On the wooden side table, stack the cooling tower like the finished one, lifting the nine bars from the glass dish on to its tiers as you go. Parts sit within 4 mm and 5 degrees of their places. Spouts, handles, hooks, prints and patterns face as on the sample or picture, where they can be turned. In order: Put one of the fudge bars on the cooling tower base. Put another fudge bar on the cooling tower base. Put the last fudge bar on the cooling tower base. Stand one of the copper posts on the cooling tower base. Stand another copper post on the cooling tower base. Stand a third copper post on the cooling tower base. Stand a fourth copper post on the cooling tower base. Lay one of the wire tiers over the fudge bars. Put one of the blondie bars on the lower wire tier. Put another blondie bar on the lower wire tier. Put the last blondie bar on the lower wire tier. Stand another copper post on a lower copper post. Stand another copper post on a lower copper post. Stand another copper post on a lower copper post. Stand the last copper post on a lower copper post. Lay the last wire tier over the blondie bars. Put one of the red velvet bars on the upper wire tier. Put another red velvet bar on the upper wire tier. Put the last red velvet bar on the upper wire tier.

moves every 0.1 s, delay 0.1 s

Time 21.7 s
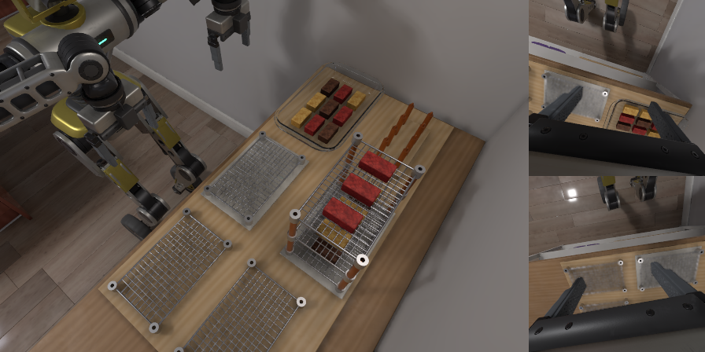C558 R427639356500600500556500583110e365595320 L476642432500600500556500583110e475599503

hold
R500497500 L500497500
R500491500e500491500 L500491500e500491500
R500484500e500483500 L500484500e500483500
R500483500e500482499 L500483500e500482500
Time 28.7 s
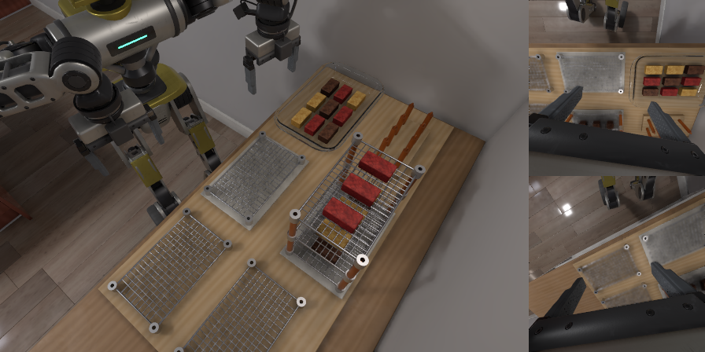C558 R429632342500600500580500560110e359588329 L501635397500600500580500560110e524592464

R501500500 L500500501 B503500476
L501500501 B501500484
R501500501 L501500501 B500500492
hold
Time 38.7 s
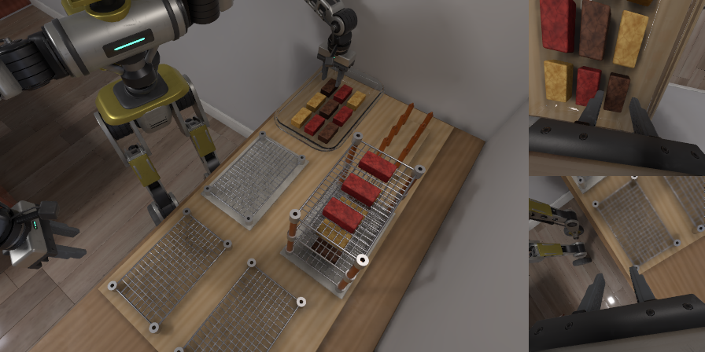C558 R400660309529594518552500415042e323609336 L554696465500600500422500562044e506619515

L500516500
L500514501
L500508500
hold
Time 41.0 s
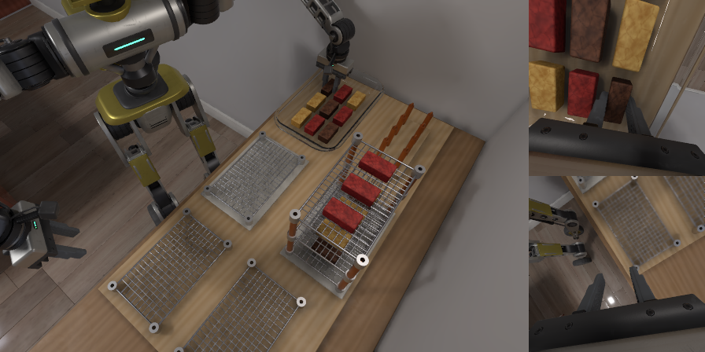C558 R401660309529594518553500415042e323609336 L554702465500600500422500562030e507619514

L498462497500495500500e491503508
L495457492500490500500e493503507
L486464480500487500500
L478476468500484500500
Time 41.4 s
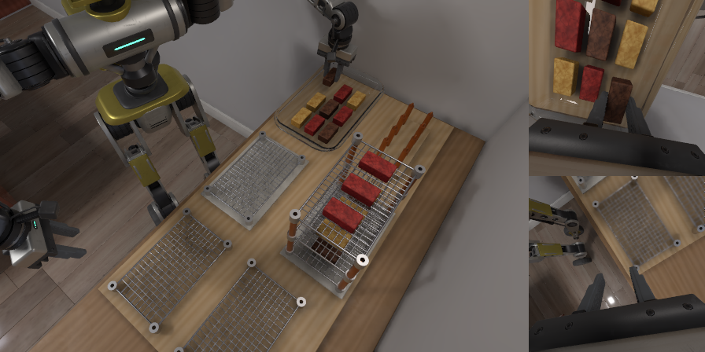C558 R400660309529594518553500415042e323609336 L552685463500600500416500554030e505620516

L473488461500483500500
L471498459500484501500
L471502458500484501500
L471503458500483500500
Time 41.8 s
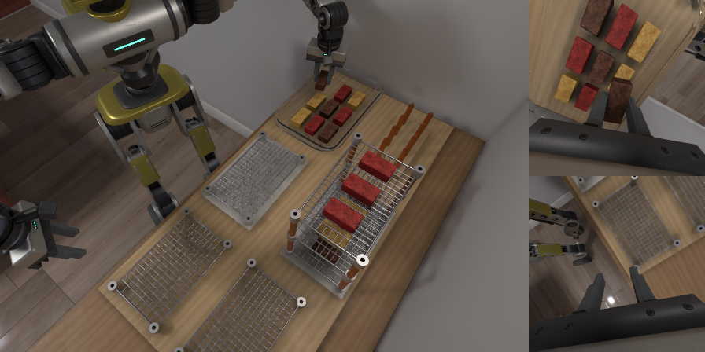C558 R400660309529594518553500415042e323609336 L540681445500600500405500531030e511619510

L471503458500483500500
L471503458500483500500
L470503458500483501500
L470503458499483501500
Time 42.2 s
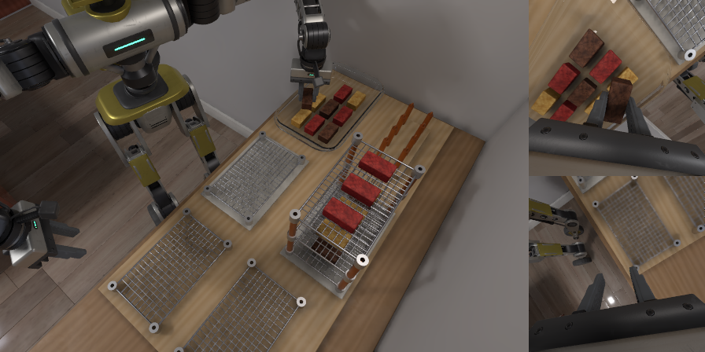C558 R401660309529594518553500415042e323609336 L526682427500600501400500506030e521620496

L471502458499483500500
L471502458500483500500e519501453
L471503458500483500500e516498450
L472503458500483500500e511502448
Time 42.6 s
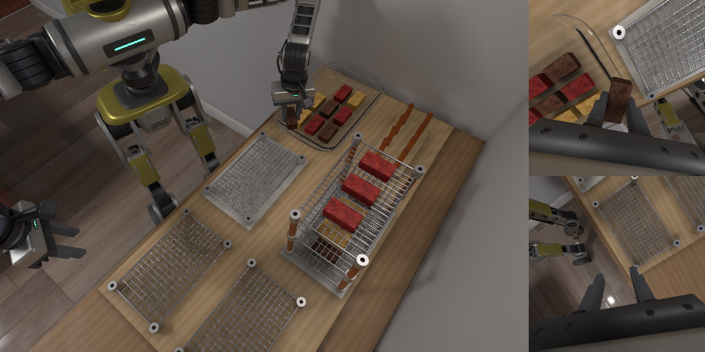C558 R401660309529594518553500415042e323609336 L513683408500600500402500481030e529621475

L471502458500483500500e507505447
L471502458500483500500e503502446
L471503458499483500500
L471503458499483500500
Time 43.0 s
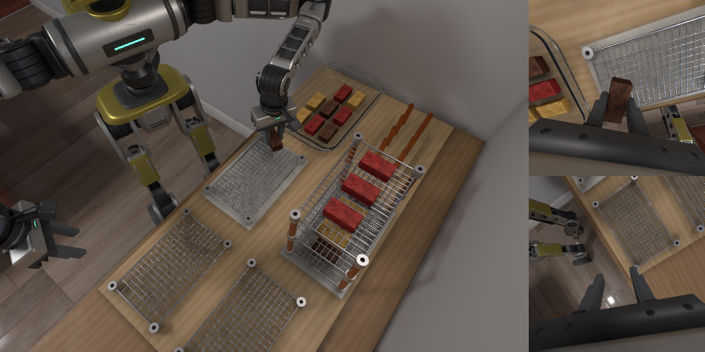C558 R400661309529594518553500415042e323609336 L500685389500600501410501456030e530622451

R500499500 L471502458500483500500
L471503458500483500500
L472508459499484500500
L474514463499484500500
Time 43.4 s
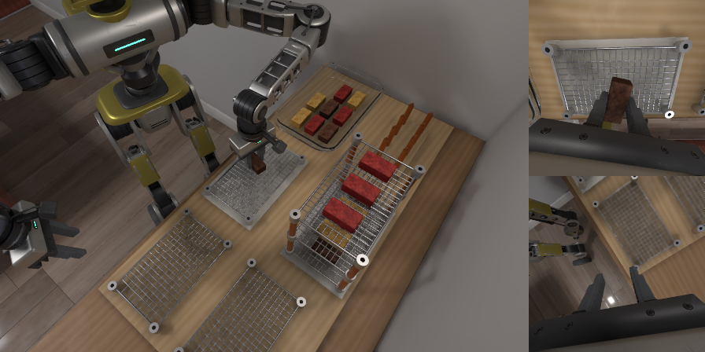C558 R400660309529594518553500415042e323609336 L486686371500600501424501435030e524625429

L482520474499486500500
L490523486500490500500
L496515494500495500500
hold
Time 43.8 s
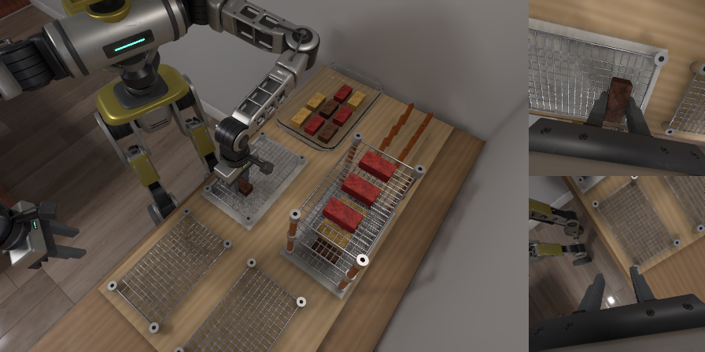C558 R400660309529594518553500415042e323609336 L479695361500600501438501422030e518630420

L501500500499500500500
hold
L500500501
L500502501
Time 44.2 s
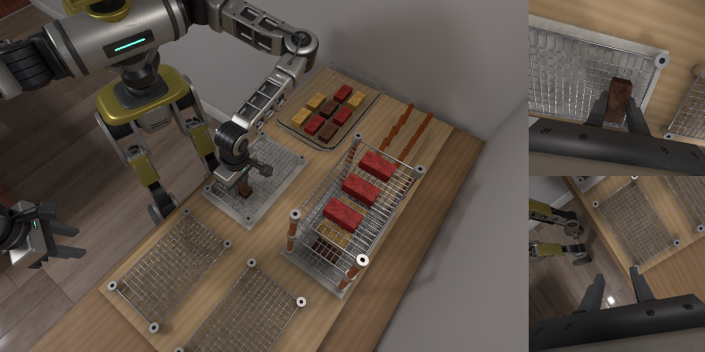C558 R400660309529594518553500415042e323609336 L479695361500600500438500422030e519630420

L500505501
L500507501500500501500
L500506501
L501503500
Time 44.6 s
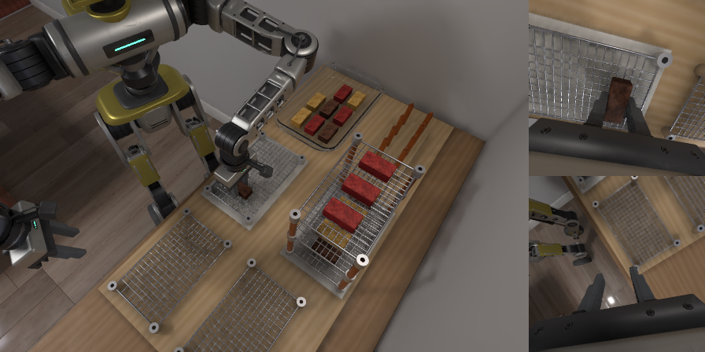C558 R400660309529594518553500415042e323609336 L479697361499600500438500422030e519631421

L501501500500500500518
hold
hold
hold
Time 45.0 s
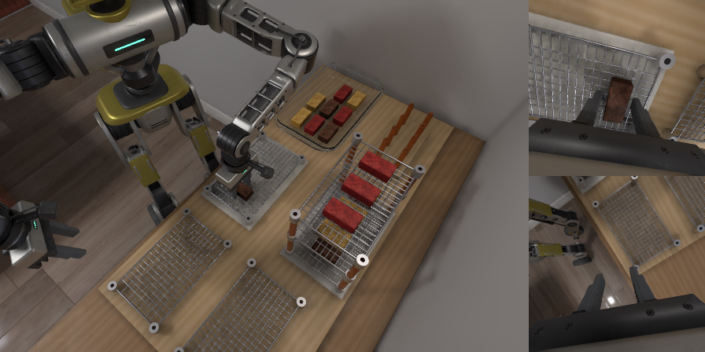C558 R400660309529594518553500415042e323609336 L479698361499600500438500422048e519631421

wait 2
L500488500
L501475501500501500500
L505466506500506500500e507481508
L512465514500511500500e510478515
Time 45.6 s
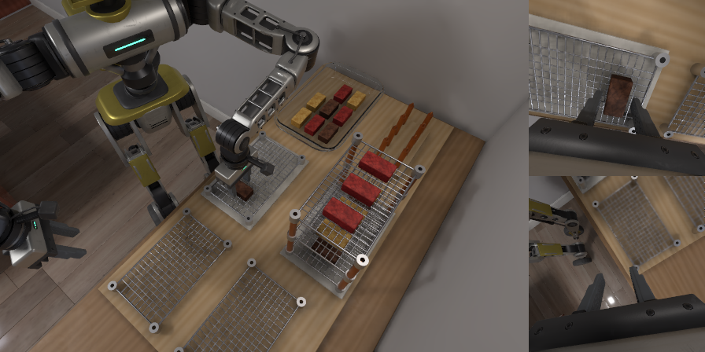C558 R400660309529594518553500415042e323609336 L480691362499600500436500423048e520626422

L520476522500515500500
L525490529500517500497
L528499532500518500500
L528503532500518500497
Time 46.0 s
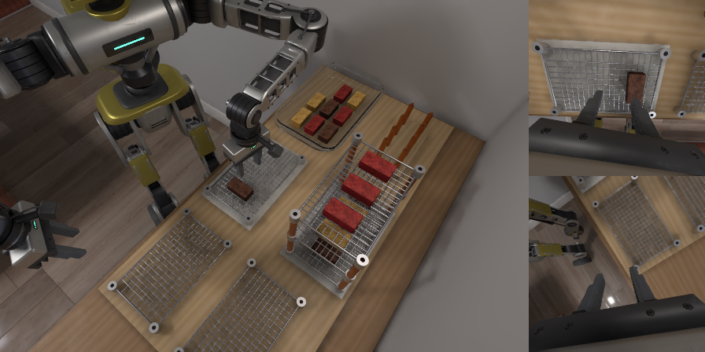C558 R400660309529594518553500415042e323608336 L489682372499600500420499440045e527622437

L528505532501517500500
L528506532501517500500
L528506532500518500500
L528505532500518500500
